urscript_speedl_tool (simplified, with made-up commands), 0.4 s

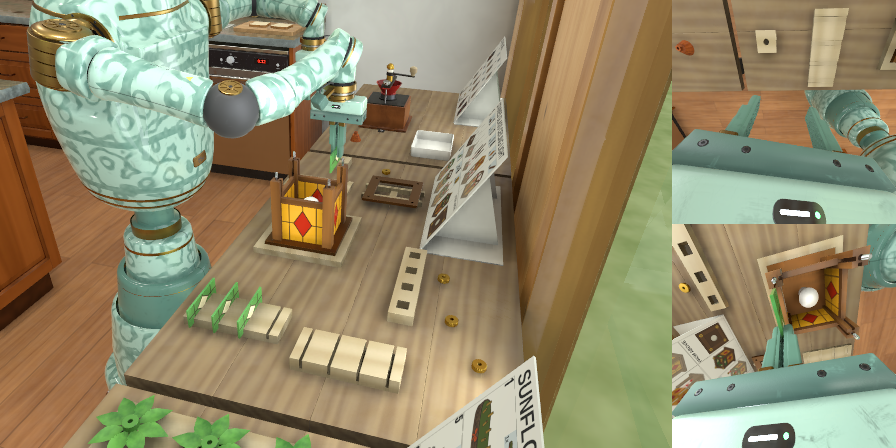R 14 434 1043, -1 100 0, -97 -1 25, 3. L -54 427 1458, 2 100 1, -49 1 -87, 64. Base. Camera 1468, 1 51 86, 100 -3 0

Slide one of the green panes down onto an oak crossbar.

right: speedl(in_tool([0.002, 0.001, 0.029, 0.00, 0.00, 0.02]), a=5)
right: rq_move(255)
left: speedl(in_tool([0.000, 0.000, 0.000, 0.00, 0.00, 0.00]), a=5)
left: rq_move(106)
set_base([0.000, 0.000, 0.000])
